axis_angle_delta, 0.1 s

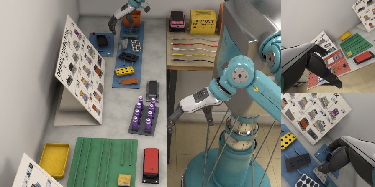R 486 -438 955, -1 0 -100, 100 0 -1, 62, tips 16 11 125, 21 86 126, 4 90 125. L 393 409 1179, 0 0 -100, -100 0 0, 96, tips 15 12 123, 21 -106 124, 4 -106 125. Base. Camera 664 1145 1997, -12 -73 -67, -99 16 1

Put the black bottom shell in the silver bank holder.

right position: 3.5 -3.6 -2.3; rotation: -0.36 -0.33 0.88 1.1; gripper: 4.7; thumb: 0.0 1.8 -0.4; index: -0.1 -1.3 -0.2; middle: 0.0 -0.9 -0.1
left position: 0.0 0.0 0.0; rotation: -0.10 0.99 0.00 0.1
base: 0.0 0.0 0.0
